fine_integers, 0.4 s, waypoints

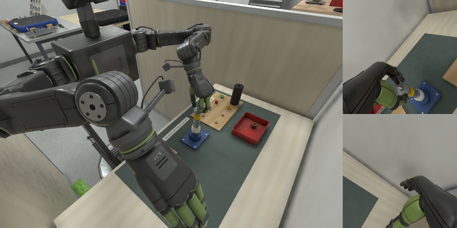R 654 -245 310, 0 0 -100, 100 0 0, 96, tips 15 -12 123, 21 106 124, 4 106 125, -13 107 122, -28 104 102. L 479 112 197, 2 0 -100, -94 33 -2, 29, tips 15 -24 124, 24 -67 125, 6 -70 125, -11 -43 56, -22 -42 51. Base. Camera 739 -344 645, -49 55 -68, 77 64 -3
65356,-24469,30987,-22198,-22194,35,9600,1493,-1204,12306,2112,10566,12424,394,10634,12532,-1255,10670,12162,-2815,10437,10222,47859,11227,19675,-18063,25585,-202,2930,1515,-2405,12447,2399,-6716,12506,559,-6955,12548,-1054,-4335,5558,-2208,-4204,5076,0,0,0

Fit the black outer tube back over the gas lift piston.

65340,-24535,30982,-22204,-22201,24,9600,1492,-1200,12307,2112,10562,12425,393,10631,12533,-1256,10666,12164,-2815,10434,10224,48381,15966,23270,-18058,25585,-231,5934,1510,-843,12456,2404,-8489,12576,572,-8540,12544,-1053,-4165,6125,-2162,-4045,5540,18,0,4
